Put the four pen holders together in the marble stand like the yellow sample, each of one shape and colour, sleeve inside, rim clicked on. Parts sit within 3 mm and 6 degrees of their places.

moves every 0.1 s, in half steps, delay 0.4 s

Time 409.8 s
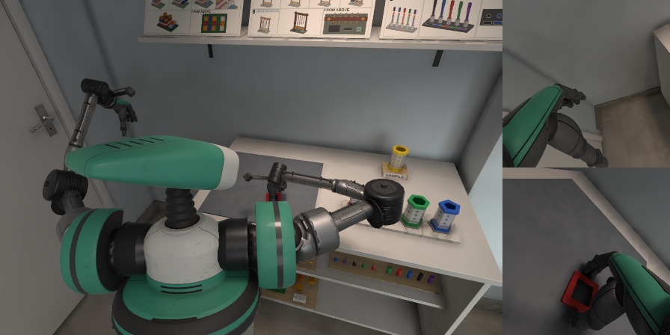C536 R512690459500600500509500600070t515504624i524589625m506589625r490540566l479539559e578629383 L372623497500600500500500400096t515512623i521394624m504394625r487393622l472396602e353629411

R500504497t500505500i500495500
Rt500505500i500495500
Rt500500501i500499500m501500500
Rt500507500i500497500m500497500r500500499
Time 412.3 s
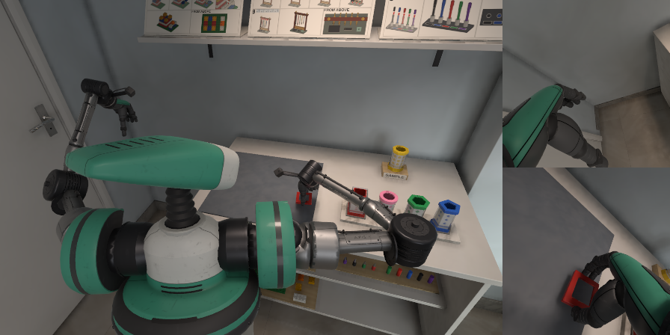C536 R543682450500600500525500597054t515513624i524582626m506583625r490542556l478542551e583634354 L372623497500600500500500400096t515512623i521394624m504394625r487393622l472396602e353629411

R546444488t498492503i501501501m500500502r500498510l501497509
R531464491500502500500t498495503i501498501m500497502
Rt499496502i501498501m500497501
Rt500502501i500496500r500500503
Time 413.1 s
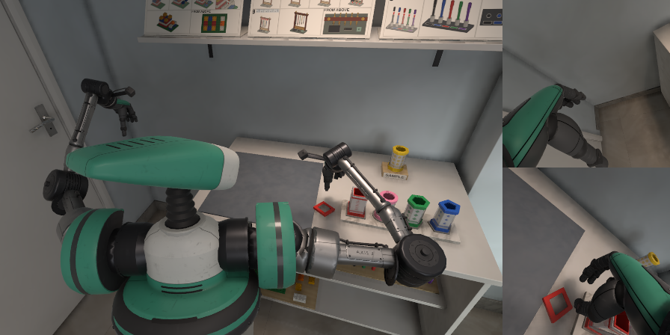C536 R560664445499600500531500595030t515526624i524568625m506574626r490540565l479539559e582637345 L372623497500600500500500400096t515512623i521394624m504394625r487393622l472396602e353629411

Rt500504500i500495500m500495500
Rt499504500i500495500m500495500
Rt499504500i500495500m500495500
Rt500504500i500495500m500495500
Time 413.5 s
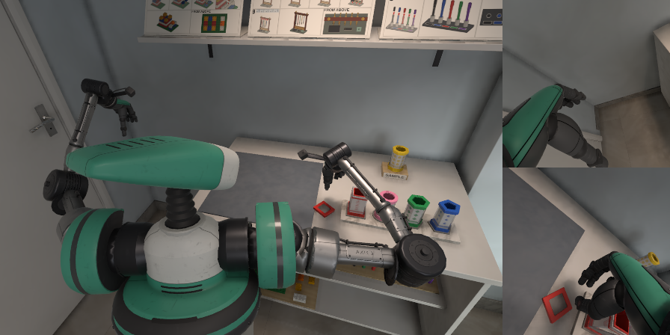C536 R560664445500600500531500595019t515531624i524562625m506567625r490540566l479539560e582637345 L372623497500600500500500400096t515512623i521394624m504394625r487393622l472396602e353629411

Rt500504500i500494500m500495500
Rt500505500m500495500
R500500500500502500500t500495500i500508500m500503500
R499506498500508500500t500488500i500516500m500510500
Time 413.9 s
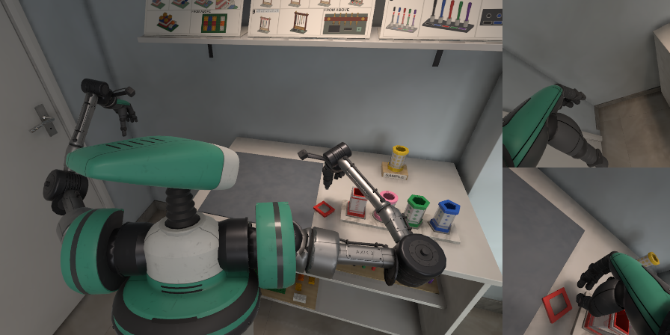C536 R560664445500600500531501595008t515535624i524556626m506561625r490540566l479539560e582637345 L372623497500600500500500400096t515512623i521394624m504394625r487393622l472396602e353629411

R498516497498514501500t500482500i501521501m500516500
R498528497498524501500t500481500i500520500m500518500
R498536497498530501500t500481500i500518499m500518500
R496540495498534501500t500481500i499518499m500518500
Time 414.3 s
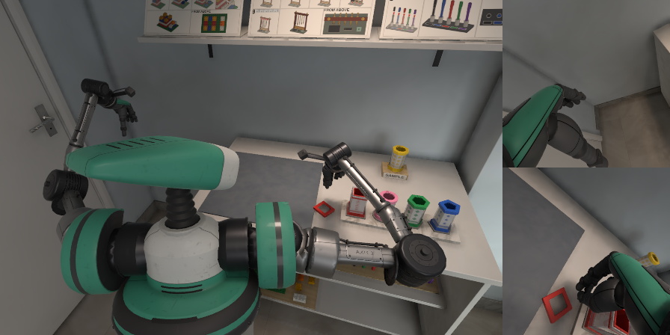C536 R560664445500600500531500595000t515539625i524552626m506556625r490540566l479539560e582637345 L372623497500600500500500400096t515512623i521394624m504394625r487393622l472396602e353629411

R496540495497536502500
R496542495496538501500
R498542497496536501500
R498540497498534501500
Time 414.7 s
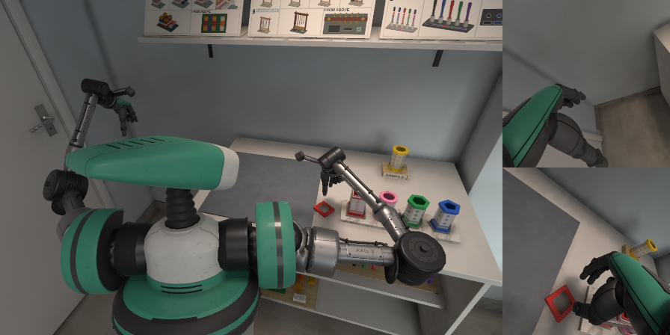C536 R560669444499600499546502589044t515518625i524577626m506577625r490540566l479539560e583636346 L372623497500600500500500400096t515512623i521394624m504394625r487393622l472396602e353629411

R498534497498532501500
R498526497498524501500
R498516497498514501500
hold
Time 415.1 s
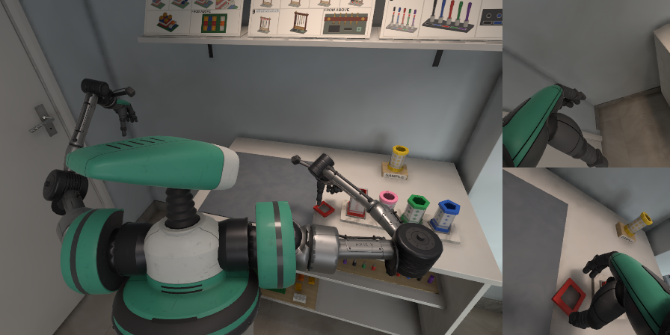C536 R559678443497600497568504574069t515505625i523589626m506589625r490540566l479539560e583635350 L372623497500600500500500400096t515512623i521394624m504394625r487393622l472396602e353629411

R500500500500502500500
hold
hold
hold
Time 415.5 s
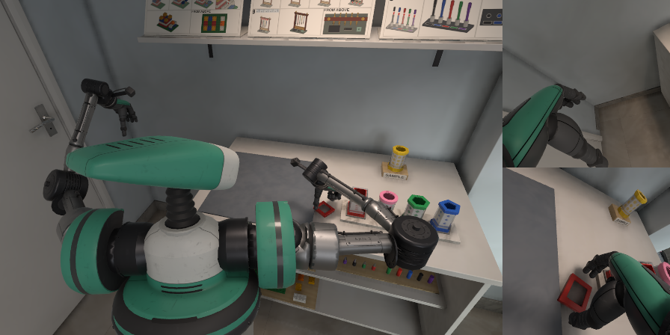C536 R559684443495600497579506560070t515504625i523589626m506589625r490540566l479539560e583634355 L372623497500600500500500400096t515512623i521394624m504394625r487393622l472396602e353629411

R503514498499500498500
R508530497500500497500
R508536497
R504530499
R500518500
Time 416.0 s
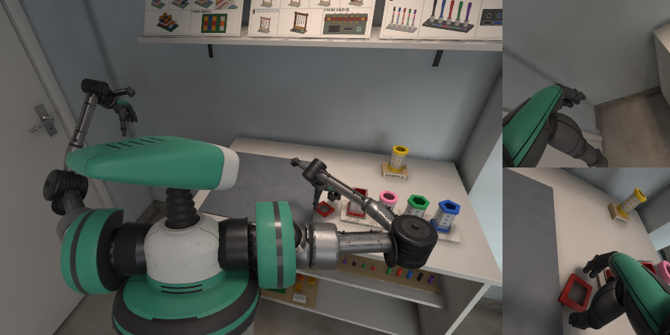C536 R559684443495600497580506560070t515504625i523589626m506589625r490540566l479539560e583634355 L372623497500600500500500400096t515512623i521394624m504394625r487393622l472396602e353629411

R500506500
hold
Rt500502500i500498500m501497500
Rt500504500i500496500m501495500
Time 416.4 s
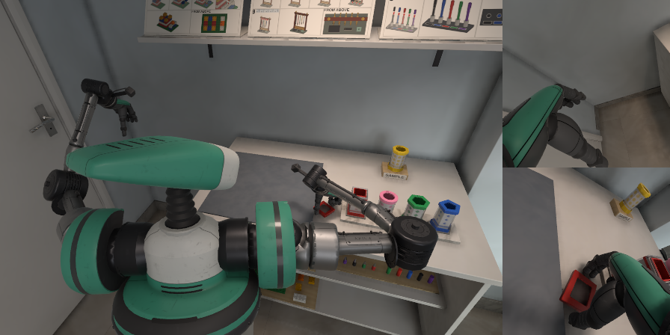C536 R560690443497600497580505560070t515504625i523589626m506589625r490540566l479539560e583634354 L372623497500600500500500400096t515512623i521394624m504394625r487393622l472396602e353629411

Ri500496500
Rt500504500i500496500m500495500
Rt500504500i500495500m500495500
Rm500495500
Rt500504500i500495500m500495500
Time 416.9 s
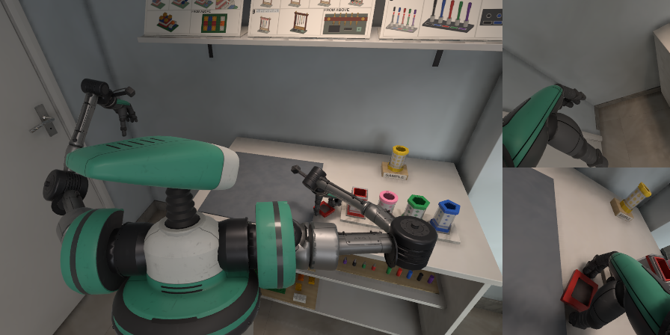C536 R560691443497600497580504560067t515506625i523588625m506587625r490540566l479539560e583634355 L372623497500600500500500400096t515512623i521394624m504394625r487393622l472396602e353629411

Rt500499500i500495500m499500500
Ri500495500m500501500
Ri500495500
Ri500495500
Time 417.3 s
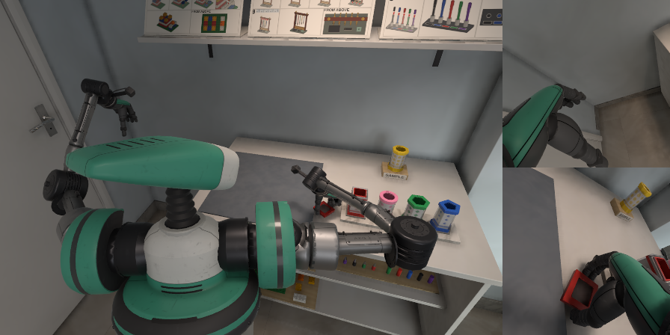C536 R560691443497600497580504560058t515510625i524585625m507582625r490540566l479539560e583634355 L372623497500600500500500400096t515512623i521394624m504394625r487393622l472396602e353629411

Rt500502500i500499500m500499500
Rt500510499i500497499m500495499r500500498l500500498
Rt501517499i499494500m500492499r500500497
Rt501518498i499492499m500492498l501500497
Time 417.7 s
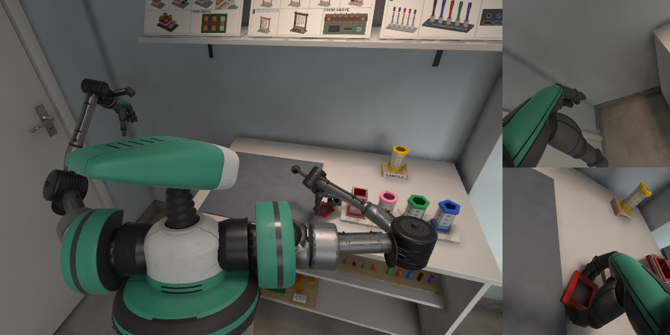C536 R560691443497600497580504560058t515508625i524581625m506582625r490540566l479539560e583634355 L372623497500600500500500400096t515512623i521394624m504394625r487393622l472396602e353629411

Rt501518498i499489499m500490498r500500497
R500498500r500500497l501501497
R499490498
R497478500r500500497l500500498
R497464500t501518498r500501497l500500498
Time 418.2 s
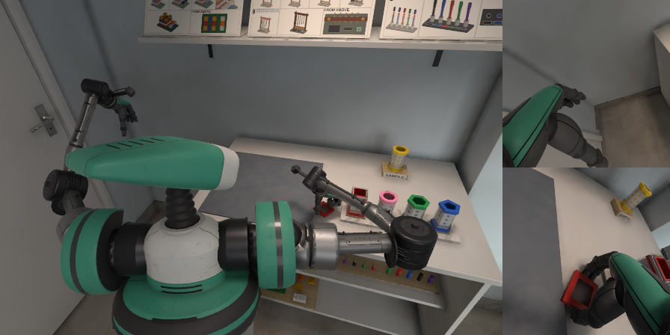C536 R560691443497600497580504560054t515511624i524580625m507580625r490540563l479539557e583634355 L372623497500600500500500400096t515512623i521394624m504394625r487393622l472396602e353629411

R497454502500496500500
R498444501499488498500r500501498l500501498
R503436500500480497500
R504430499500476497500r500501498l500501498e499506483
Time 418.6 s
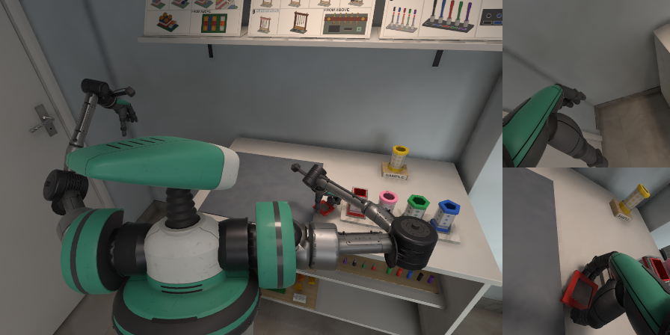C536 R560688442497600497580505560054t515511624i524580625m507580625r490540560l479540554e583634354 L372623497500600500500500400096t515512623i521394624m504394625r487393622l472396602e353629411

R506430498499476496500e497506487
R509432498499476496500e499506488
R514438499500476497500r500501499l500501499e499504486
R525454493500476497500e497508477
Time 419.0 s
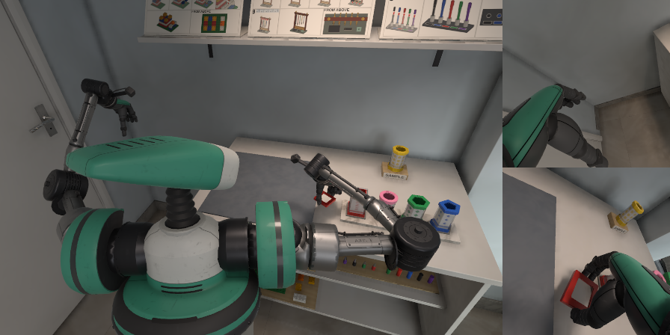C536 R560676443498600497574504567054t515511624i524580625m507580625r490541558l478541552e583633353 L372623497500600500500500400096t515512623i521394624m504394625r487393622l472396602e353629411

R536468490500476497500e494512472
R547482489500476497500e495516464
R556492487499476496500e494518462
R561500488499478496500
